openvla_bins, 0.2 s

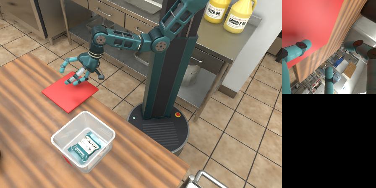R -324 -71 913, -79 61 8, -38 -38 -85, 72, tips 0 -48 153, 37 21 152, -37 21 152. Camera 752, 10 -65 -76

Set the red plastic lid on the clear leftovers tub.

128 128 128 128 128 128 121 128 128 128 128 128 128 128 128 128
